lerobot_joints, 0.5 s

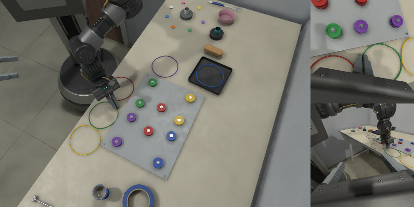R joints 72 46 -63 106 -46 38 -130, 482 -90 157, -21 93 -29, 93 28 23, 110. L joints 105 26 -118 94 -71 -18 7, 648 284 9, 44 25 -86, 50 -87 1, 4. Torso joints 570. Camera 1096 424 843, -46 4 -89, 15 99 -3
{"right_j1.pos": 71.9, "right_j2.pos": 45.8, "right_j3.pos": -63.1, "right_j4.pos": 105.7, "right_j5.pos": -46.1, "right_j6.pos": 38.5, "right_j7.pos": -129.6, "right_grip.pos": 100, "left_j1.pos": 104.6, "left_j2.pos": 25.9, "left_j3.pos": -117.7, "left_j4.pos": 93.7, "left_j5.pos": -71.3, "left_j6.pos": -18.4, "left_j7.pos": 7.0, "left_grip.pos": 4, "t1.pos": 570.0}

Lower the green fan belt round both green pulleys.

{"right_j1.pos": 71.9, "right_j2.pos": 45.8, "right_j3.pos": -63.1, "right_j4.pos": 105.7, "right_j5.pos": -46.1, "right_j6.pos": 38.5, "right_j7.pos": -129.6, "right_grip.pos": 100, "left_j1.pos": 105.9, "left_j2.pos": 25.8, "left_j3.pos": -117.1, "left_j4.pos": 93.7, "left_j5.pos": -72.5, "left_j6.pos": -17.2, "left_j7.pos": 7.0, "left_grip.pos": 0, "t1.pos": 570.1}
